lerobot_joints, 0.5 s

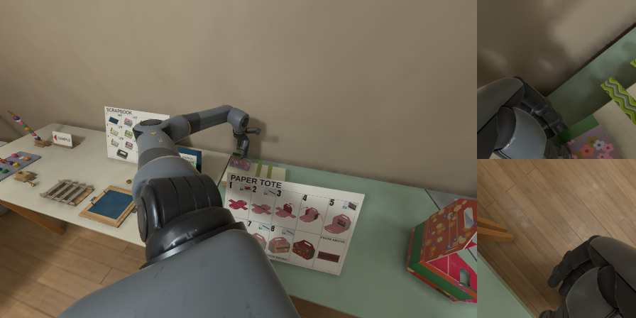R joints 55 96 -70 123 -91 57 -21, 454 -221 175, 42 62 -66, -26 -62 -75, 28, tips 17 25 124, 26 69 124, 6 69 125, -13 40 67. L joints -27 79 17 76 -103 67 -154, 371 631 111, -25 -28 -93, -60 -71 38, 12, tips 17 -31 124, 25 -59 125, 6 -60 125, -13 -40 67. Torso joints 721. Base. Head 65 43. Camera 85 75 661, 31 66 -68, 91 -42 0
{"right_j1.pos": 55.1, "right_j2.pos": 96.5, "right_j3.pos": -69.9, "right_j4.pos": 122.6, "right_j5.pos": -91.0, "right_j6.pos": 57.1, "right_j7.pos": -21.2, "right_grip.pos": 29, "right_thumb_x.pos": 16.8, "right_thumb_y.pos": 24.5, "right_thumb_z.pos": 123.6, "right_index_x.pos": 25.5, "right_index_y.pos": 68.9, "right_index_z.pos": 124.2, "right_middle_x.pos": 5.6, "right_middle_y.pos": 69.0, "right_middle_z.pos": 124.6, "right_ring_x.pos": -13.1, "right_ring_y.pos": 40.3, "right_ring_z.pos": 66.6, "left_j1.pos": -26.6, "left_j2.pos": 79.1, "left_j3.pos": 17.2, "left_j4.pos": 75.8, "left_j5.pos": -102.9, "left_j6.pos": 66.7, "left_j7.pos": -153.7, "left_grip.pos": 12, "left_thumb_x.pos": 16.6, "left_thumb_y.pos": -31.3, "left_thumb_z.pos": 123.7, "left_index_x.pos": 24.6, "left_index_y.pos": -59.4, "left_index_z.pos": 125.0, "left_middle_x.pos": 5.6, "left_middle_y.pos": -59.6, "left_middle_z.pos": 124.7, "left_ring_x.pos": -13.1, "left_ring_y.pos": -40.2, "left_ring_z.pos": 67.2, "t1.pos": 720.7, "forward.pos": 0.0, "left.pos": 0.0, "turn_left.pos": 0.0, "pan.pos": 64.9, "tilt.pos": 42.8}

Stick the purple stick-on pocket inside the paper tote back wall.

{"right_j1.pos": 55.2, "right_j2.pos": 96.6, "right_j3.pos": -69.8, "right_j4.pos": 122.7, "right_j5.pos": -90.7, "right_j6.pos": 57.3, "right_j7.pos": -21.3, "right_grip.pos": 29, "right_thumb_x.pos": 16.9, "right_thumb_y.pos": 25.4, "right_thumb_z.pos": 122.9, "right_index_x.pos": 25.8, "right_index_y.pos": 69.0, "right_index_z.pos": 124.2, "right_middle_x.pos": 5.6, "right_middle_y.pos": 69.1, "right_middle_z.pos": 124.7, "right_ring_x.pos": -13.3, "right_ring_y.pos": 40.2, "right_ring_z.pos": 66.7, "left_j1.pos": -27.7, "left_j2.pos": 79.0, "left_j3.pos": 19.0, "left_j4.pos": 76.8, "left_j5.pos": -103.1, "left_j6.pos": 67.7, "left_j7.pos": -153.3, "left_grip.pos": 0, "left_thumb_x.pos": 16.7, "left_thumb_y.pos": -40.4, "left_thumb_z.pos": 123.7, "left_index_x.pos": 24.3, "left_index_y.pos": -51.0, "left_index_z.pos": 125.2, "left_middle_x.pos": 5.6, "left_middle_y.pos": -51.5, "left_middle_z.pos": 124.8, "left_ring_x.pos": -13.1, "left_ring_y.pos": -40.2, "left_ring_z.pos": 67.3, "t1.pos": 718.8, "forward.pos": -0.3, "left.pos": 0.0, "turn_left.pos": 0.0, "pan.pos": 64.8, "tilt.pos": 42.8}
